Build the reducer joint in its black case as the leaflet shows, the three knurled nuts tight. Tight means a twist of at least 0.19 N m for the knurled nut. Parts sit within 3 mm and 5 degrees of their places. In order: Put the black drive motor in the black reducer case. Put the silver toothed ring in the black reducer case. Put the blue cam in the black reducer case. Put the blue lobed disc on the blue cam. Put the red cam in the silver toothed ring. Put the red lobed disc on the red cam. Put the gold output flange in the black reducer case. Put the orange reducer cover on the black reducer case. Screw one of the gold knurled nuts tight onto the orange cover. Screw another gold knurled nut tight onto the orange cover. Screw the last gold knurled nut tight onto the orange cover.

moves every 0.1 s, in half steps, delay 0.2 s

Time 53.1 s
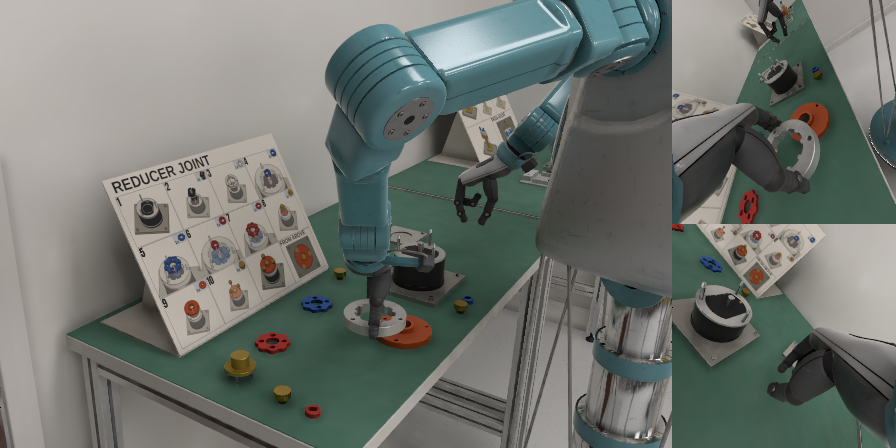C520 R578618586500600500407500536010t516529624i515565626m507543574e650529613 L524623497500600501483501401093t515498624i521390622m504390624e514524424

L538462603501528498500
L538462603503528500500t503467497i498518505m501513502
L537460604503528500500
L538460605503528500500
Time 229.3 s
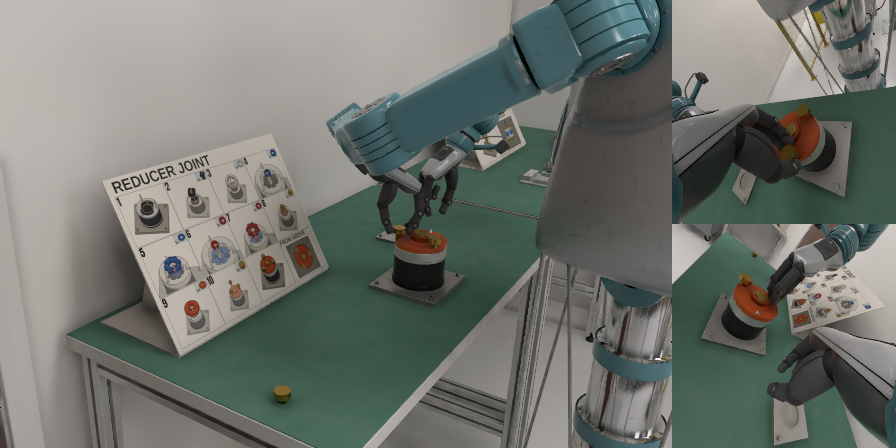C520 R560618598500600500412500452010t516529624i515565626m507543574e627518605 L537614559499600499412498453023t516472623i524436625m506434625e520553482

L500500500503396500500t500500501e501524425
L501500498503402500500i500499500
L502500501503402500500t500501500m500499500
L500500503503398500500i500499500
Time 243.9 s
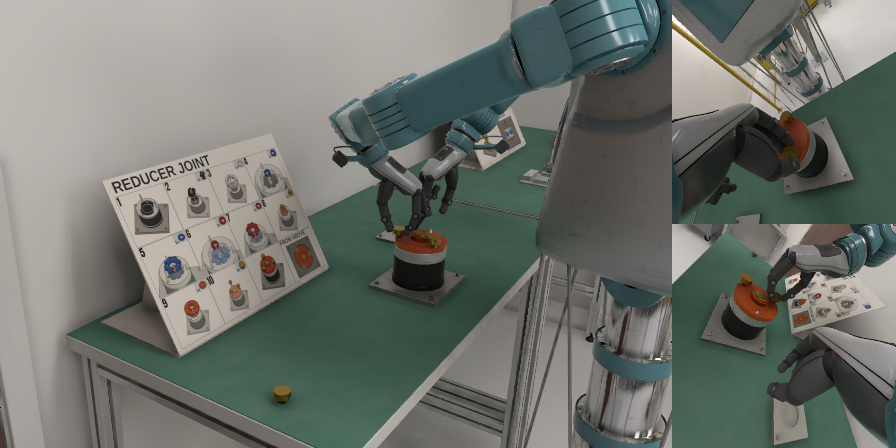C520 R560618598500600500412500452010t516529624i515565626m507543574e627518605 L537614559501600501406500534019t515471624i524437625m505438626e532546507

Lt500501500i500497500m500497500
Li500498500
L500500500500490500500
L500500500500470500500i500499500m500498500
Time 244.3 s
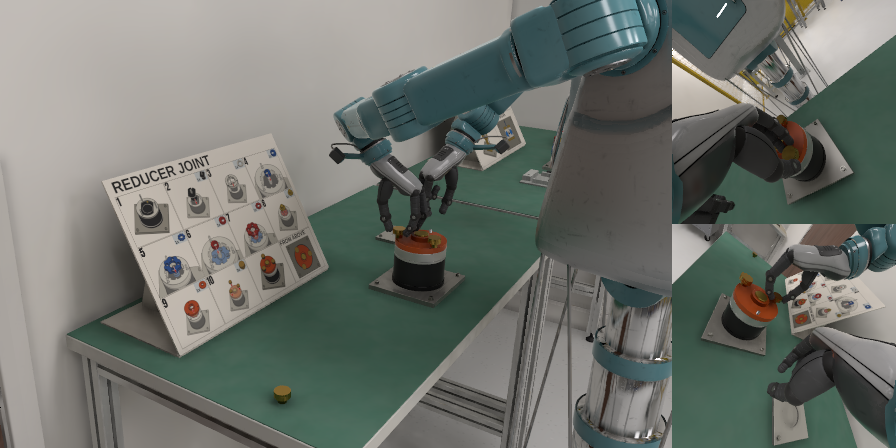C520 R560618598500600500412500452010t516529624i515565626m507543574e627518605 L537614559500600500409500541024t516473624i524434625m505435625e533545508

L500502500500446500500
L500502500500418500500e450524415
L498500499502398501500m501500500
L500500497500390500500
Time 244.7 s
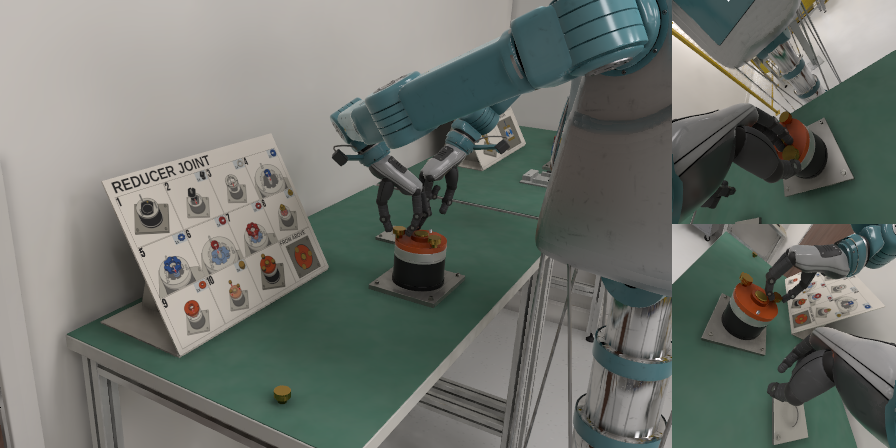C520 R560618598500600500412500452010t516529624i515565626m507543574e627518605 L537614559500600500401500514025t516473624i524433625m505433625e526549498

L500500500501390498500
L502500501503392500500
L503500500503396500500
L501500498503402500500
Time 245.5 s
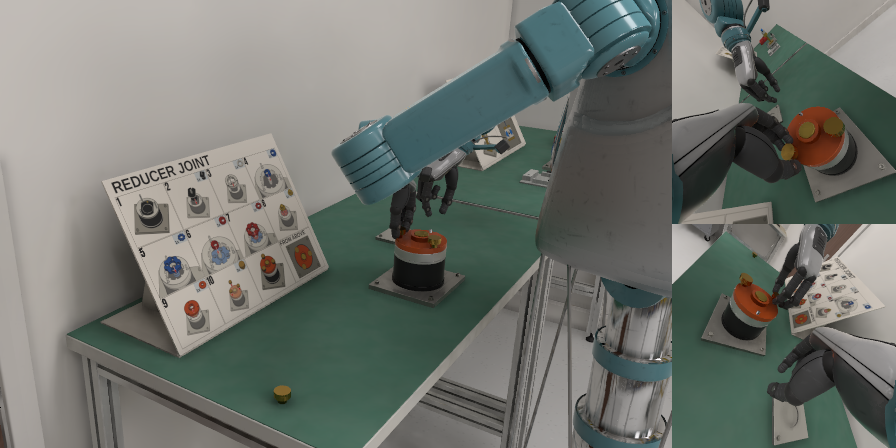C520 R560618598500600500412500452010t516529624i515565626m507543574e627518605 L537614558499600499479499402025t516473624i524433625m506433625e521560464

L499500502500390500500
L500500500500388500500
L500500500499390502500
L502500501499390502500
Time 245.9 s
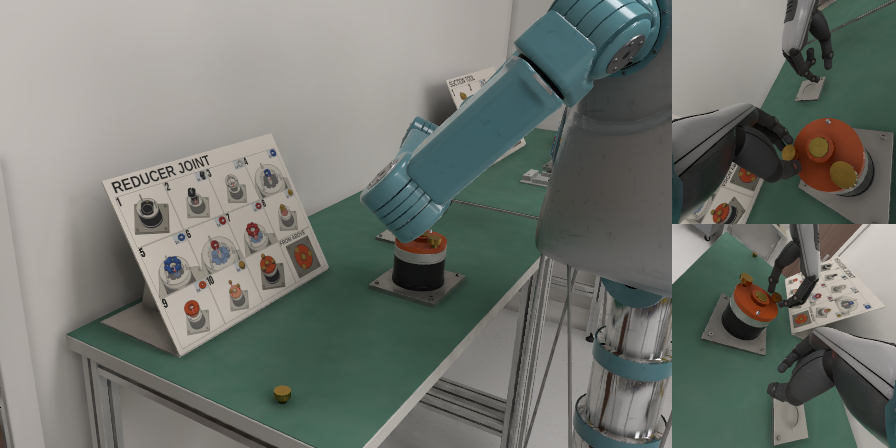C520 R560618598500600500412500452010t516529624i515565626m507543574e627518605 L537614559501600500553500415025t516473624i524433625m506433625e534572468

L502502501499388502500e580522584
L503502500499388502500
L503500500497390500500t500499500i500501500m500502500
L503500500497406500500t499500500i500505500m500505500
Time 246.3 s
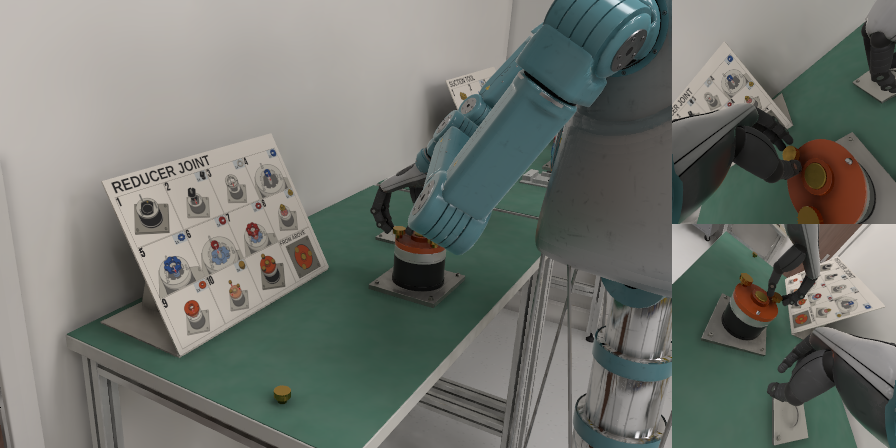C520 R560618598500600500412500452010t516529624i515565626m507543574e627518605 L536614559501600501598500480026t515474624i524433625m506433625e551578484

L502498501497428500500m500505500e576490566
L503500500497458500500i500505500m500504500e566494542
Lt501495499i500500499m500501499
L503502500499514502500t501488497i499502498m500504497e493504490
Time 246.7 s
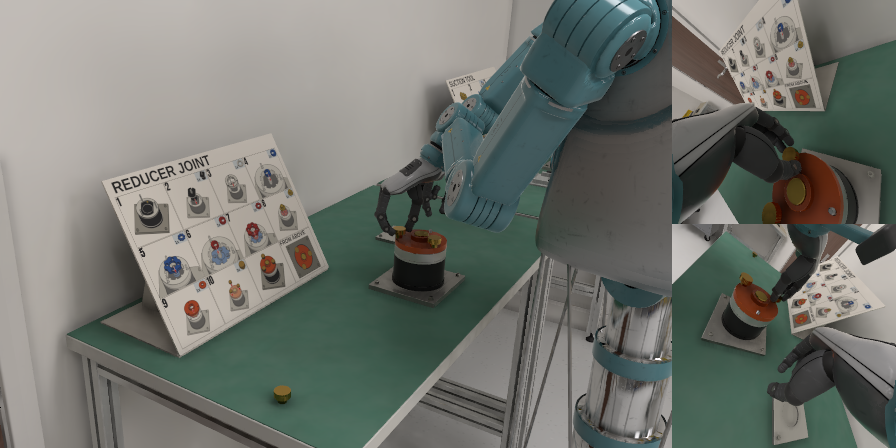C520 R560618598500600500412500452010t516529624i515565626m507543574e627518605 L536614559500600501591499541022t515474624i524437625m506437626e566576497

L503502500500538500500t502482495i499505498m499507496e460510467
L500500500500566500500i499507498e433512443
L498500499498592499500i499508498m500508497
L498500499498606499500t500485496
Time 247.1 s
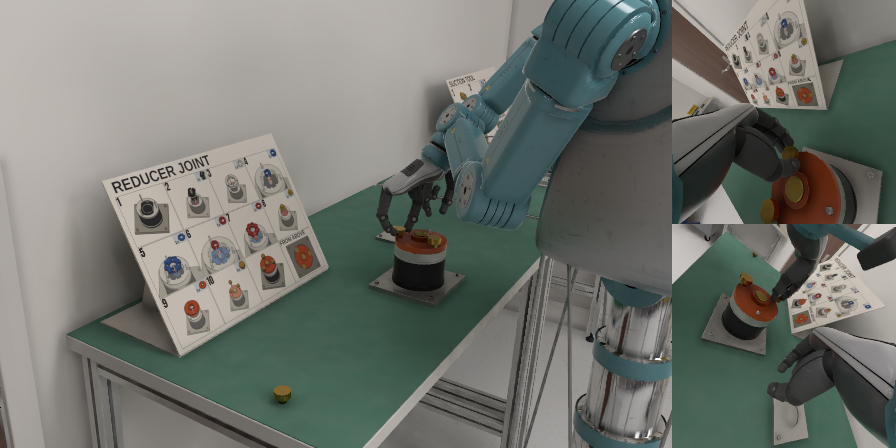C520 R560618598500600500412500452010t516529624i515565626m507543574e627518605 L537614559499600501598500519017t516470624i523438625m506438624e559578491

L498500499500610500500
L500500500500612500500
L500500500498612499500
L500500500498612499500
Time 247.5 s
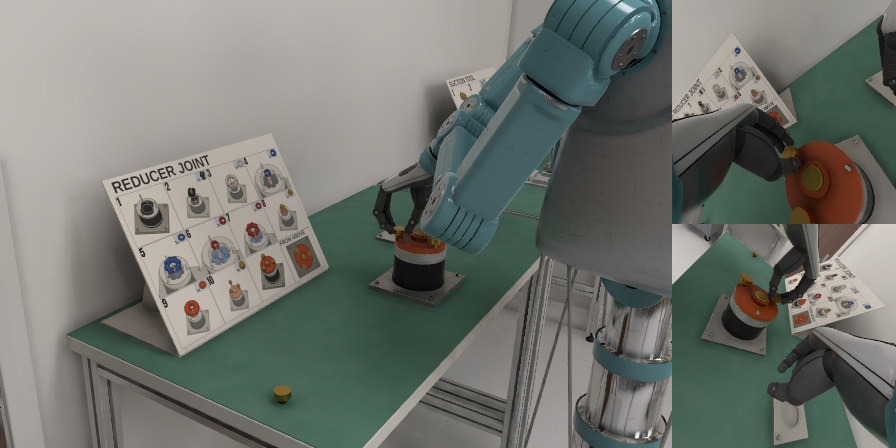C520 R560618598500600500412500452010t516529624i515565626m507543574e627518605 L537614559499600500583501444017t516470624i523438625m507438625e544578473

L500502500501612498500e417444451
L500502500501610498500
L501502498500610497500
L498502499500608497500
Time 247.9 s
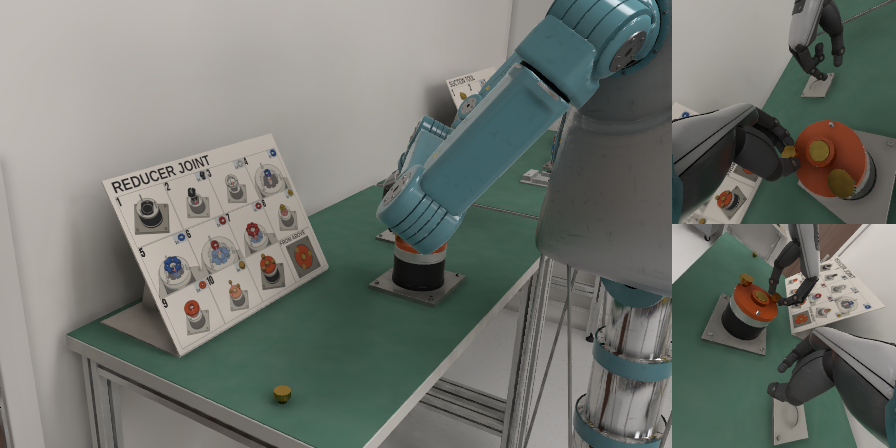C520 R560618598500600500412500452010t516529624i515565626m507543574e627518605 L537614559499600500526500404017t516470624i523438625m507438625e528567464

L498500499500604497500
L498500499501602498500
L500500500501604498500t499485495
L500500500498606499500
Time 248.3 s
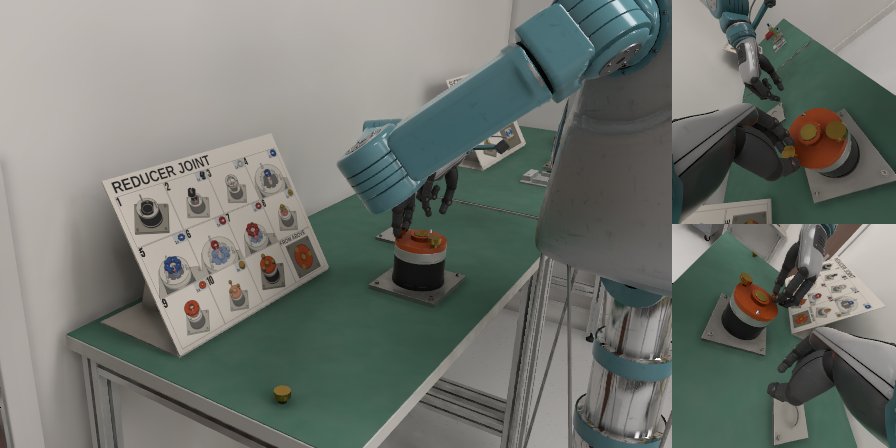C520 R560618598500600500412500452010t516529624i515565626m507543574e627518605 L537614559499600499452499412017t516469624i523438625m506438625e519556470

L500500500498608499500
L499500502500610500500
L500500500500610500500
L502500501500600500500t500492498i500504499m500504499
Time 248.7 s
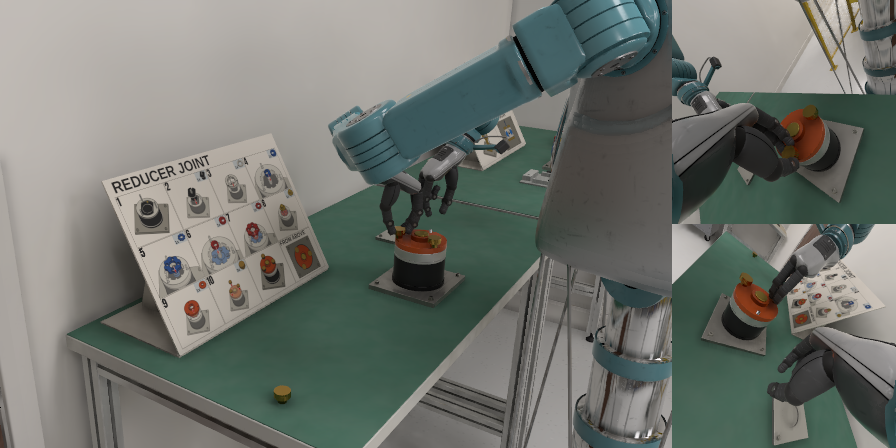C520 R560618598500600500412500452010t516529624i515565626m507543574e627518605 L537614559500600500404500471017t515469624i523438625m507437625e523552490

L502500501500578500500t500499500i500501500m500501500
L500498500499552502500t500501500i500499500m500499500
L500500500500524503500i500498500m500498500
Lt500501500i500497500m500497500
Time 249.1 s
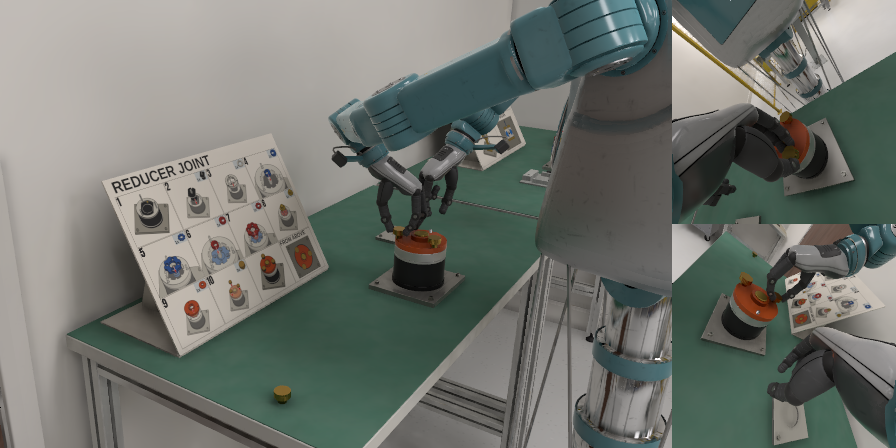C520 R560618598500600500412500452010t516529624i515565626m507543574e627518605 L537614559501600500407501538020t515472624i524438625m507437625e532546507

hold
hold
hold
L500500500500478500500e483500483
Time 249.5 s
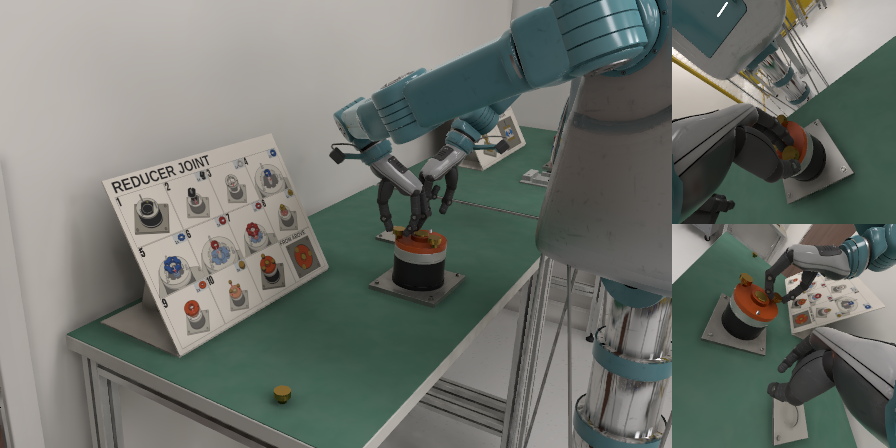C520 R560618598500600500412500452010t516529624i515565626m507543574e627518605 L537614559500600500408500540023t515473624i524435625m507434625e532546508

L500500500500452500500
L498502499500424500500
L498502499500404500500m500499500
L498500499500392500500e451530385
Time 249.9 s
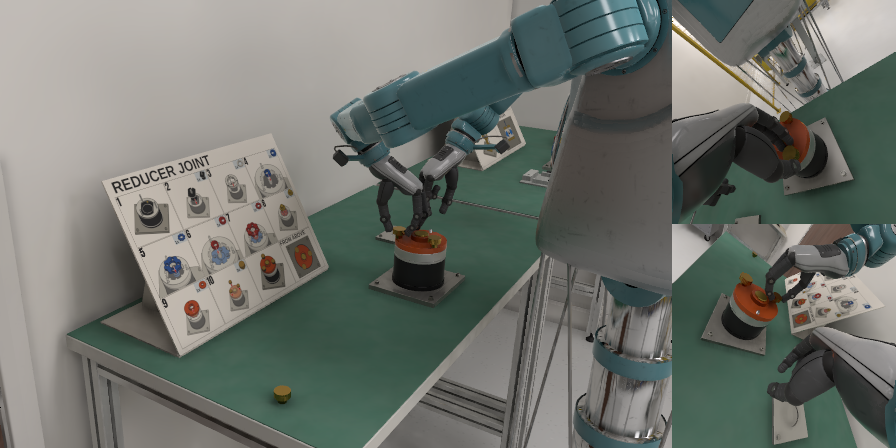C520 R560618598500600500412500452010t516529624i515565626m507543574e627518605 L537614559499600500401499510024t515473624i524435625m507434625e527548499

L500498500503390500500i500499500
L500498500503392500500
L500498500503394500500
L502500501501398498500t500501500i500499500e499520428
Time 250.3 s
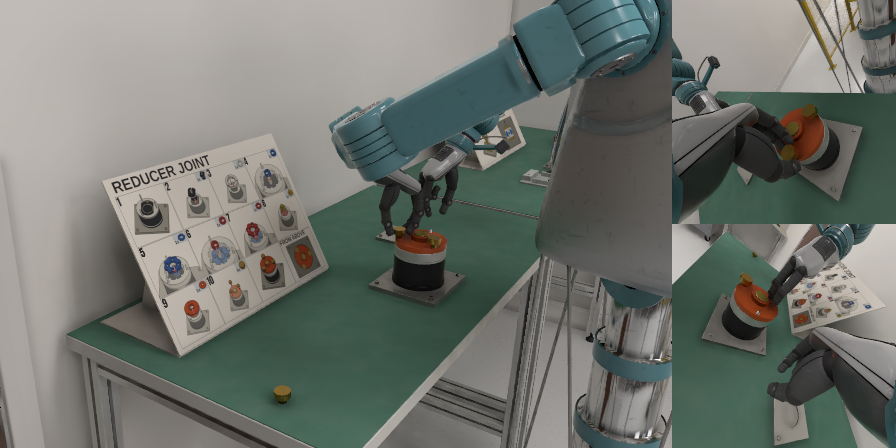C520 R560618598500600500412500452010t516529624i515565626m507543574e627518605 L537614559499600499422498437024t515473624i524434625m507433625e518553477

L502500501503404500500
L502500501503406500500
L502498501503402500500
L502498501502396501500
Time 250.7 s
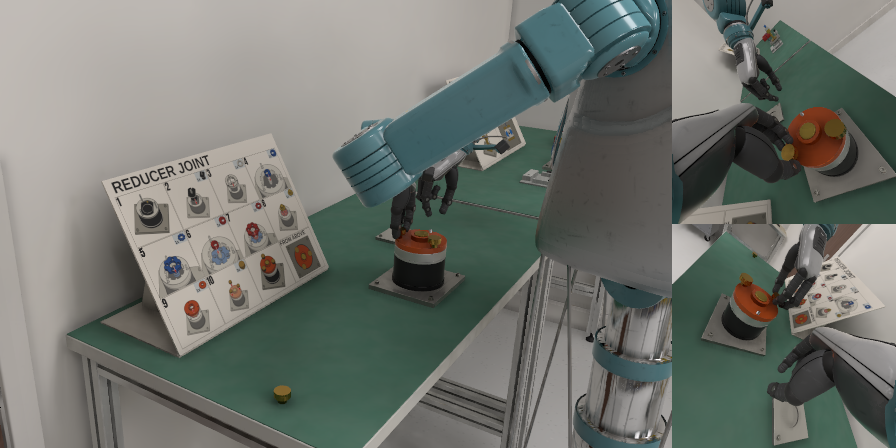C520 R560618598500600500412500452010t516529624i515565626m507543574e627518605 L537614559500600499483499402026t515474624i524433625m507433625e520559465

L499498502502390501500
L499500502502388501500
L499500502500388500500
L500500500499390502500
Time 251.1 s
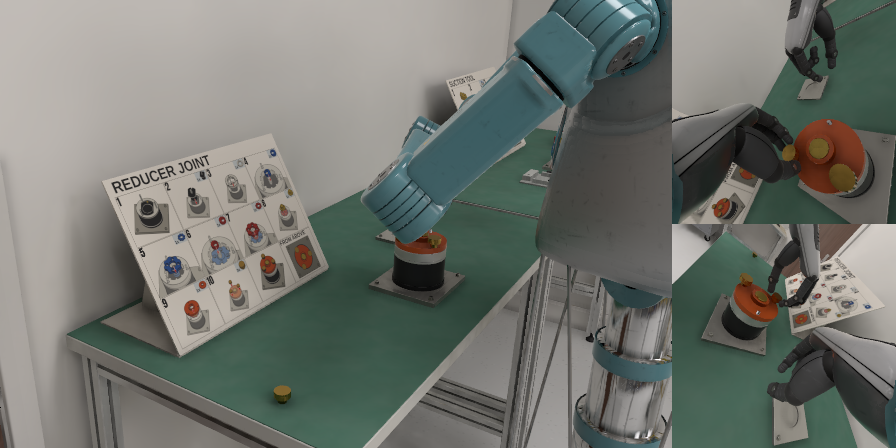C520 R560618598500600500412500452010t516529624i515565626m507543574e627518605 L537614559501600500557500418026t515474624i524433625m507433625e533571467

L500500500499390502500
L503502500499390502500e580512588
L503502500497388500500
L502500501497400500500t500495500i500504500m500505500
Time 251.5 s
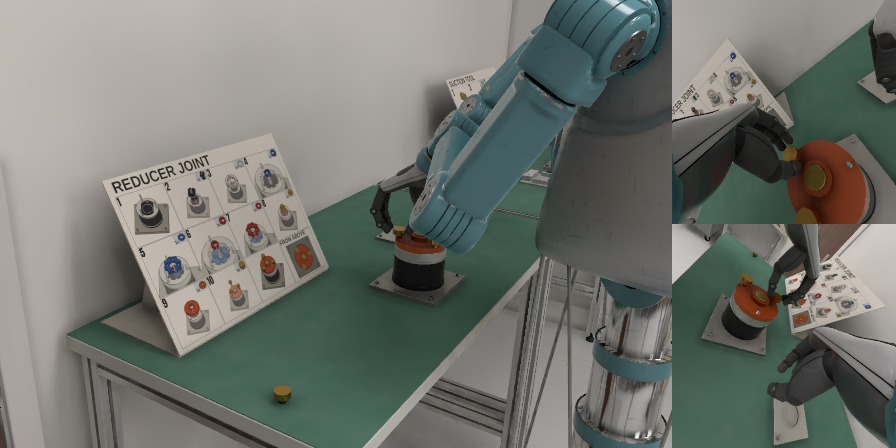C520 R560618598500600500412500452010t516529624i515565626m507543574e627518605 L536614559500600502600500494026t515474624i524433625m507433625e550578482

L502498501497422500500e579490573
L503500500497448500500t501500500m500505500e573494549
L504502498497476500500t501498500i500499501m500501500
L503502500499504502500t501492498i500501499m500503498
